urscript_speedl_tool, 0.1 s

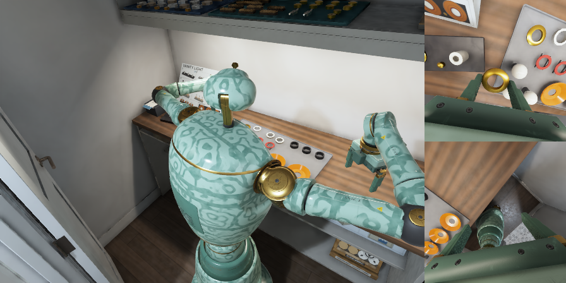R 436 685 597, -1 100 -1, 24 -1 -97, 110. L -47 806 1226, 1 100 -2, 78 -2 -62, 56. Base. Camera 1772, -7 63 78, 99 10 0

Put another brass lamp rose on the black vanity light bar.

speedl(in_tool([0.000, 0.000, 0.000, 0.00, 0.00, 0.00]), a=5) # right
rq_move(0) # right
speedl(in_tool([-0.020, -0.229, -0.004, -0.04, 0.01, -0.23]), a=5) # left
rq_move(139) # left
set_base([0.000, 0.000, 0.00])
